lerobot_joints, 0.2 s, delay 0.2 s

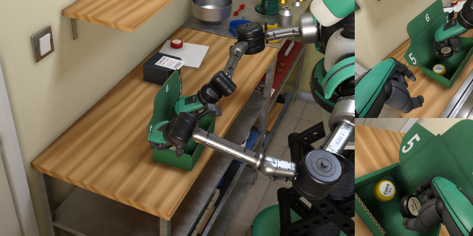R joints 82 5 -86 87 34 -88 73, 528 99 911, 8 -14 -99, 99 9 7, 33, tips 15 13 125, 15 79 126, 6 45 63, -10 43 56, -22 42 51. L joints 62 65 -44 85 107 -73 -27, 535 301 993, -12 -25 -96, -72 69 -8, 22, tips 15 -21 124, 15 -73 125, 7 -43 74, -10 -40 66, -22 -39 60. Torso joints 250. Base. Camera 407 1335 1863, 9 -80 -59, -99 -13 2
{"right_j1.pos": 82.2, "right_j2.pos": 5.1, "right_j3.pos": -86.1, "right_j4.pos": 86.7, "right_j5.pos": 33.8, "right_j6.pos": -88.4, "right_j7.pos": 73.0, "right_grip.pos": 35, "right_thumb_x.pos": 14.7, "right_thumb_y.pos": 13.2, "right_thumb_z.pos": 124.5, "right_index_x.pos": 14.8, "right_index_y.pos": 78.6, "right_index_z.pos": 125.5, "right_middle_x.pos": 6.2, "right_middle_y.pos": 44.5, "right_middle_z.pos": 62.8, "right_ring_x.pos": -10.0, "right_ring_y.pos": 43.1, "right_ring_z.pos": 55.9, "right_little_x.pos": -22.0, "right_little_y.pos": 42.2, "right_little_z.pos": 50.6, "left_j1.pos": 62.0, "left_j2.pos": 64.6, "left_j3.pos": -43.5, "left_j4.pos": 85.3, "left_j5.pos": 107.2, "left_j6.pos": -72.8, "left_j7.pos": -27.3, "left_grip.pos": 23, "left_thumb_x.pos": 15.2, "left_thumb_y.pos": -21.4, "left_thumb_z.pos": 124.4, "left_index_x.pos": 15.3, "left_index_y.pos": -72.9, "left_index_z.pos": 125.3, "left_middle_x.pos": 6.5, "left_middle_y.pos": -43.5, "left_middle_z.pos": 73.9, "left_ring_x.pos": -9.7, "left_ring_y.pos": -40.1, "left_ring_z.pos": 66.1, "left_little_x.pos": -21.7, "left_little_y.pos": -39.2, "left_little_z.pos": 59.8, "t1.pos": 249.6, "forward.pos": 0.0, "left.pos": 0.0, "turn_left.pos": 0.0}

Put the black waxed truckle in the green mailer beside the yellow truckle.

{"right_j1.pos": 78.2, "right_j2.pos": 4.9, "right_j3.pos": -88.7, "right_j4.pos": 84.6, "right_j5.pos": 29.8, "right_j6.pos": -84.7, "right_j7.pos": 74.8, "right_grip.pos": 19, "right_thumb_x.pos": 16.1, "right_thumb_y.pos": 26.9, "right_thumb_z.pos": 122.5, "right_index_x.pos": 16.0, "right_index_y.pos": 65.3, "right_index_z.pos": 123.7, "right_middle_x.pos": 6.2, "right_middle_y.pos": 44.6, "right_middle_z.pos": 62.7, "right_ring_x.pos": -10.2, "right_ring_y.pos": 42.5, "right_ring_z.pos": 55.7, "right_little_x.pos": -21.5, "right_little_y.pos": 41.8, "right_little_z.pos": 50.9, "left_j1.pos": 62.0, "left_j2.pos": 64.6, "left_j3.pos": -43.5, "left_j4.pos": 85.3, "left_j5.pos": 107.2, "left_j6.pos": -72.8, "left_j7.pos": -27.3, "left_grip.pos": 23, "left_thumb_x.pos": 15.3, "left_thumb_y.pos": -22.0, "left_thumb_z.pos": 124.2, "left_index_x.pos": 15.2, "left_index_y.pos": -73.4, "left_index_z.pos": 125.4, "left_middle_x.pos": 6.5, "left_middle_y.pos": -43.5, "left_middle_z.pos": 74.1, "left_ring_x.pos": -9.8, "left_ring_y.pos": -40.1, "left_ring_z.pos": 65.6, "left_little_x.pos": -21.6, "left_little_y.pos": -39.3, "left_little_z.pos": 59.9, "t1.pos": 249.5, "forward.pos": 0.1, "left.pos": -0.1, "turn_left.pos": 0.0}
